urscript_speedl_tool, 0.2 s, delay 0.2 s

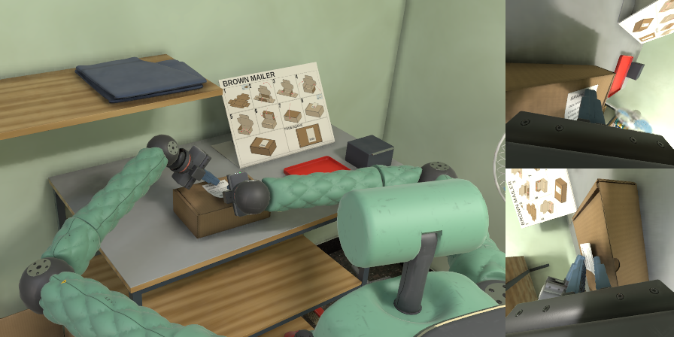R -14 867 1438, -25 45 86, 24 88 -40, 16. L -69 880 1519, 66 64 40, 55 -77 33, 0. Base. Camera 972, 2 48 88, 100 -5 0

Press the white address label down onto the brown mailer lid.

speedl(in_tool([0.021, 0.063, -0.099, -0.01, -0.58, 0.00]), a=5) # right
rq_move(213) # right
speedl(in_tool([-0.002, 0.003, 0.002, 0.00, 0.00, 0.00]), a=5) # left
rq_move(255) # left
set_base([0.000, 0.000, 0.00])
